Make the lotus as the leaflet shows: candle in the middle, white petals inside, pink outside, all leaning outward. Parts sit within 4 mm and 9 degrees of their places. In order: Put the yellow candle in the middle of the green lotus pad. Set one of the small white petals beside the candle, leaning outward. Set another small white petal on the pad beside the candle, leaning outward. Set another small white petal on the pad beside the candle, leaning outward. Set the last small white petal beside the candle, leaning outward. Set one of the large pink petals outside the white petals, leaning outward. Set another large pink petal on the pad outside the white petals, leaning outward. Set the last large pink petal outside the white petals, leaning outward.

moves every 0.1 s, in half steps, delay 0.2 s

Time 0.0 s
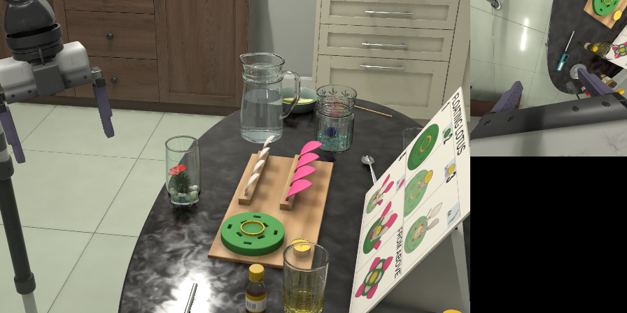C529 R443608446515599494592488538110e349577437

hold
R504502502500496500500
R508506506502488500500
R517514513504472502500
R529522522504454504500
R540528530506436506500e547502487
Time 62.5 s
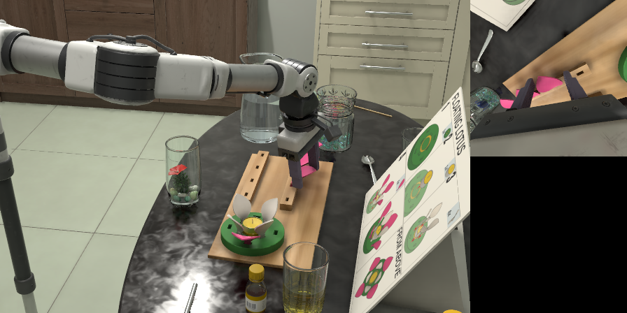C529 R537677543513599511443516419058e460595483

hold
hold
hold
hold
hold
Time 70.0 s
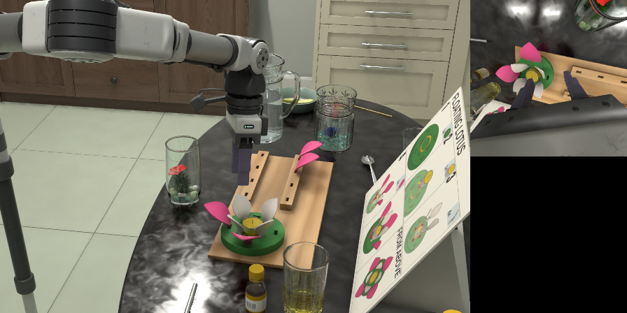C529 R503664521495598481476518595059e448572469

R544496541500418498500
R544496541502418500500
R544496543502418500500
R544494543502418500500
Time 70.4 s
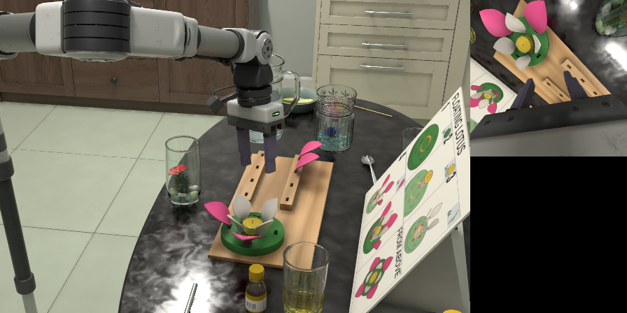C529 R512663529507598482428518568059e452574474

R543494545500418498500
R544496543500418498500
R541496544502418500500
R542496542502418500500
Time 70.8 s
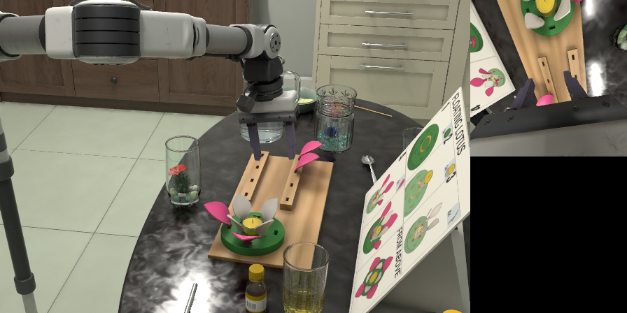C529 R521662537515598489403517518059e455577477

R542494542500418500500
R539496544500418500500
R539500544500420500500
R538510542500424500500
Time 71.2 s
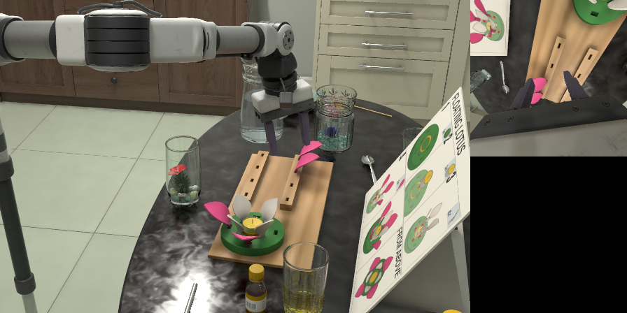C529 R529661546517598500408516463059e458581481

R534522536500436498500
R528532528502452500500
R519530517500472500500
R510520509500486500500
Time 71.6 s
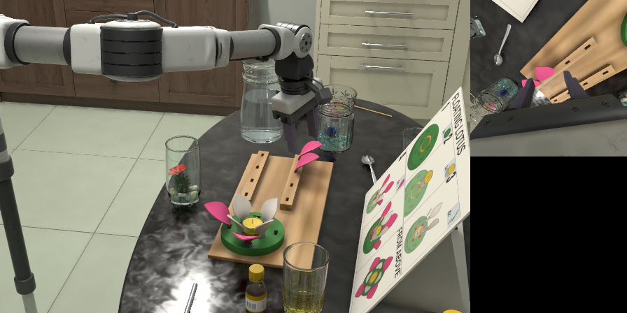C529 R536664554515599508436516425059e462587488

R502510504
hold
hold
hold
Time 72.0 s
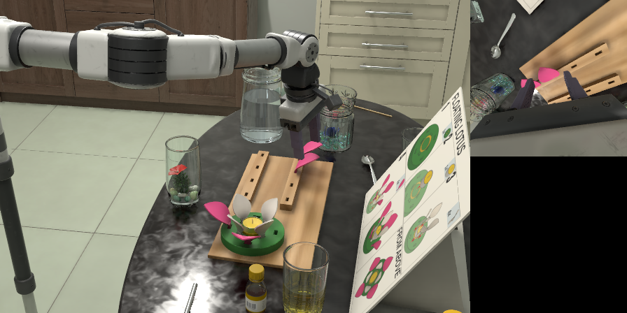C529 R538668556514599510443516419059e463592492

hold
R504510500
R506520502
R506532504
R506536506500500498500
R506534504
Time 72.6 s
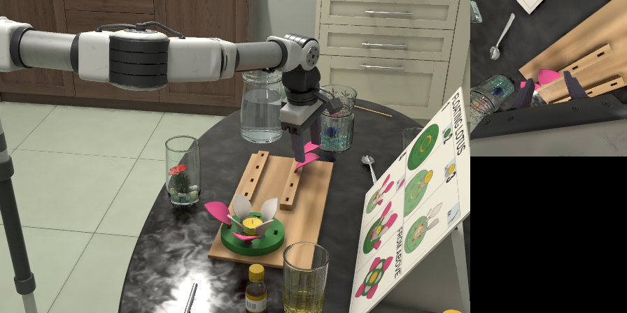C529 R539670556514599510443516419059e463593492

R506526502
R504518500
R500510502
R500504502
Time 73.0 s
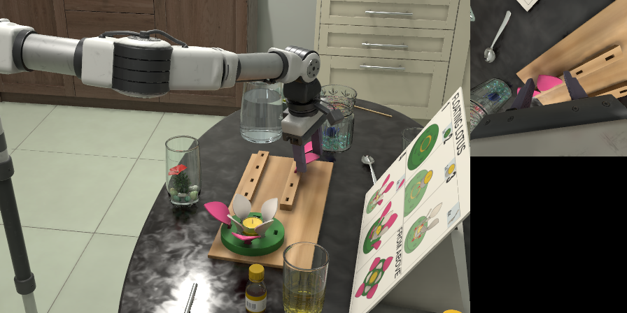C529 R540676557514598510443517419059e464596494

hold
R500500500500500500482
hold
hold
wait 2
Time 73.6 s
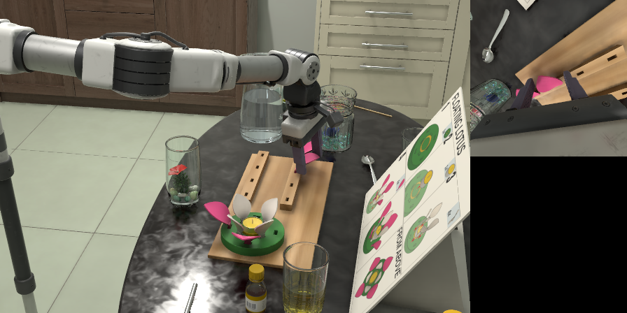C529 R540677557514598510443517419059e464597495

hold
hold
hold
hold
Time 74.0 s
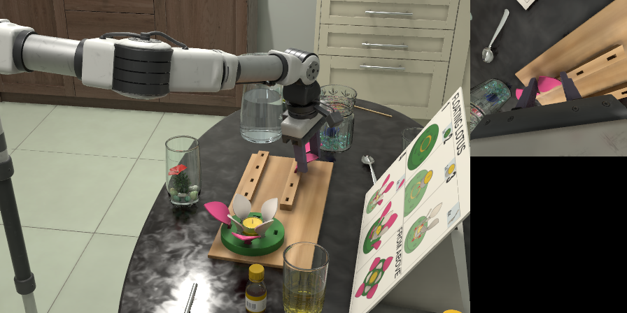C529 R540677557514598510443517419045e464597495

hold
R502490500
R502476500
R500454498500506500500
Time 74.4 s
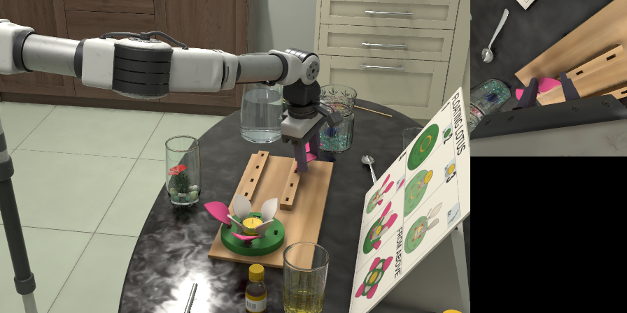C529 R540677557514598510443516419043e464597495

R496444496500518500500
R495452490500536500500
R491472485500552500500
R489488479500568500500
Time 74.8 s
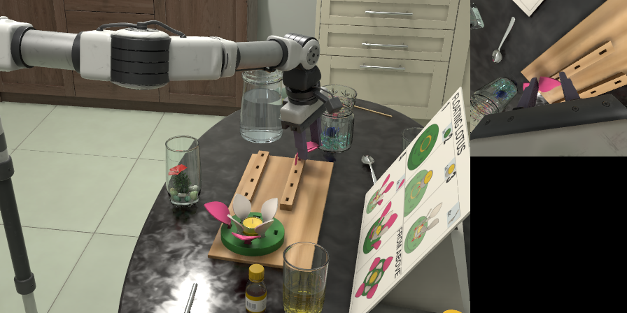C529 R540668557515598509437517424042e464593493

R487496479500578500500
R487498477500582500500
R485498477500582500500
R483498475500582500500
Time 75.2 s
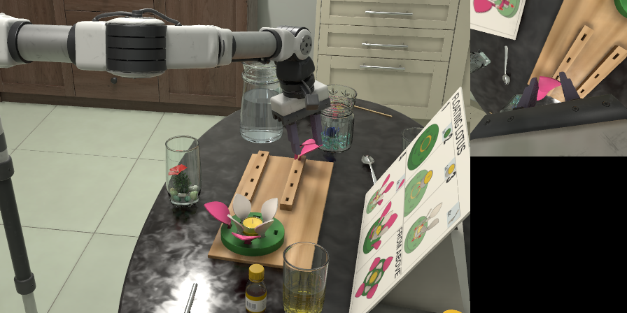C529 R537666552518598500409517462042e463587491

R483498475500582502500
R483498477500582502500
R483498479500582500500
R483498477500584500500
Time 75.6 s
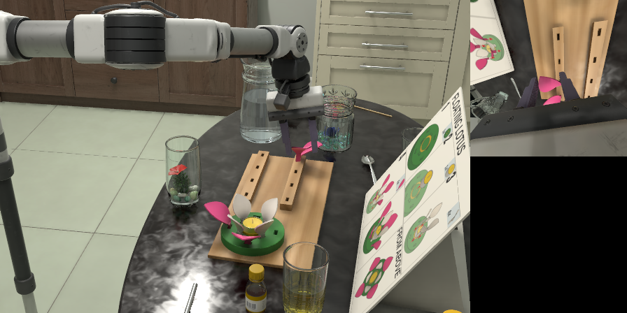C529 R534665548515598490403516516042e462584492

R483498477500584500500
R483498479500582500500
R481498481500582500500
R481498479500582500500
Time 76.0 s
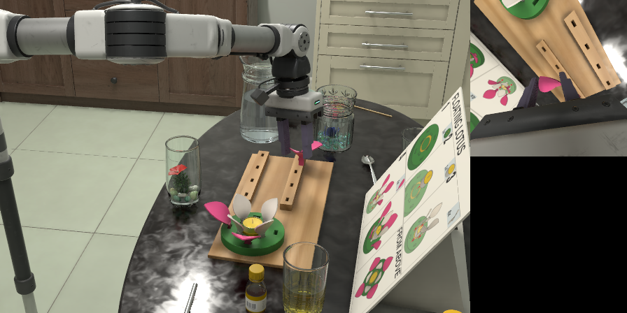C529 R531665543507598483428517567042e463583493

R481498479500582500500
R481498479500582502500
R483498481500582502500
R483498481500582500500
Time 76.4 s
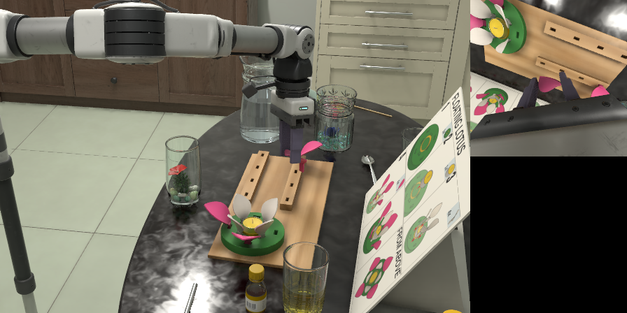C529 R527664539498598481475517595042e463582492

R483498483500582500500
R481498481500582500500
R483498483500582502500
R483498483500582502500
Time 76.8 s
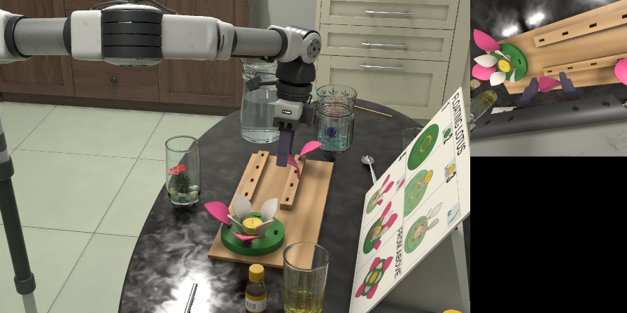C529 R524664535488598486531518594042e462582490

R483498483500584500500
R483498483498582500500
R485498483498582500500e486484473
R487498485500582500500
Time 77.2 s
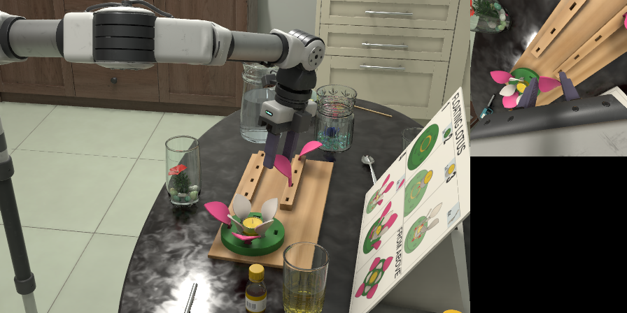C529 R520663532482598494577518562042e460582485

R487498483500582500500
R485498485502582502500
R487498483500582502500
R487504481500580500500
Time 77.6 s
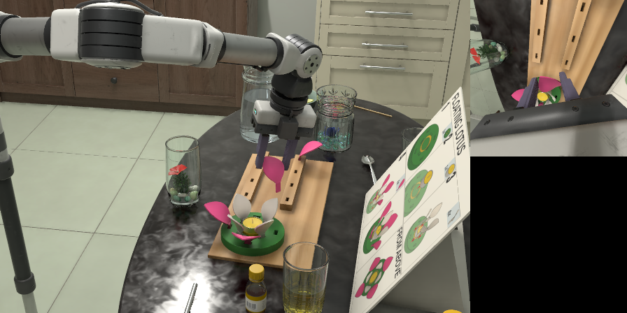C529 R517663529481598504598518510042e456579479

R489512481500576500500
R489524479500564500500
R493532482500548500500
R495530486500528500500
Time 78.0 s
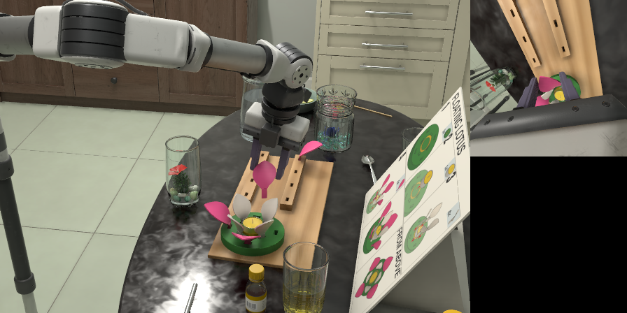C529 R515664525486598513589518458042e451576472

R496520494500514500500
R498510496
hold
hold
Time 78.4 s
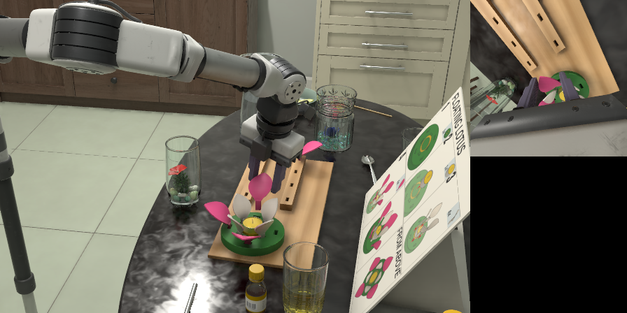C529 R514670523489598515580518442042e449576469

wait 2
R500502500
R498506498502500500500
R498510496504498500500
R498510496504498500500
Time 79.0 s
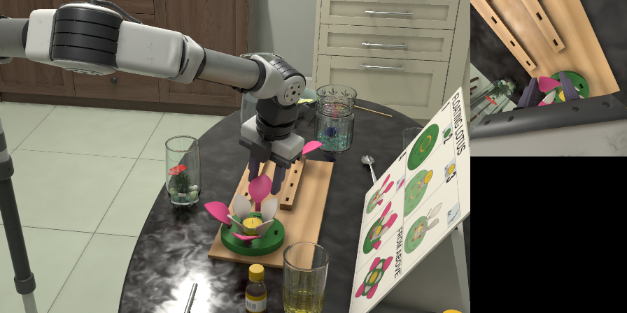C529 R514670522489598515580518443042e449577469

R498510498504498500500
R498510500
R500512500
R500512500
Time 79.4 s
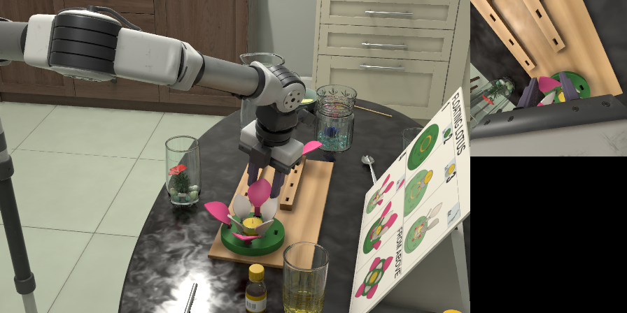C529 R513672522488598518580520444042e449579468

R500512500
R500510500
R500510500
R500510500
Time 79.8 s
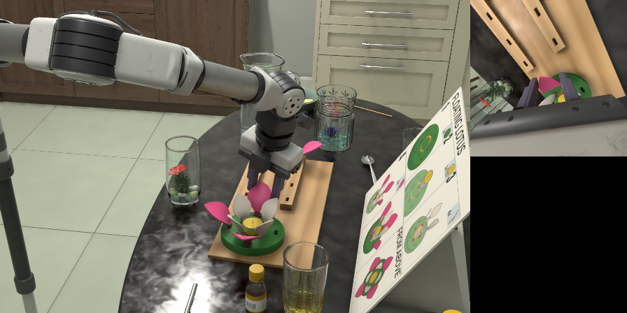C529 R513674522488598518580520444042e449580468

R500510500
hold
hold
R500502500500500500513
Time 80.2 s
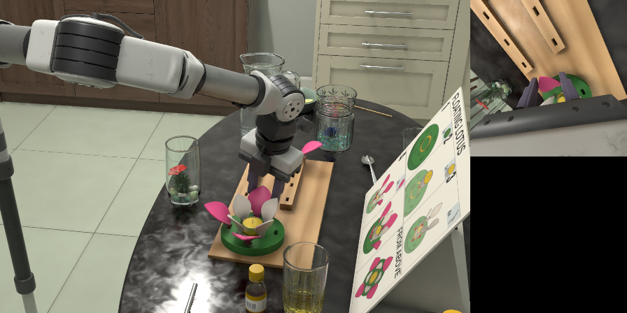C529 R513676522488598518581520444042e450581468

hold
hold
hold
R500498500
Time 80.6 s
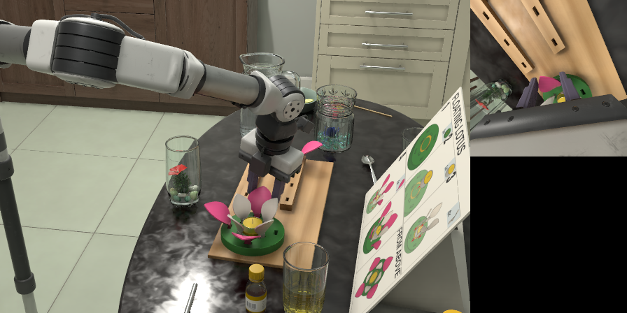C529 R513676522488598518581520444051e450581468

R500488500
R500474502500494498500
R502450506500480498500
R501432514502464498500
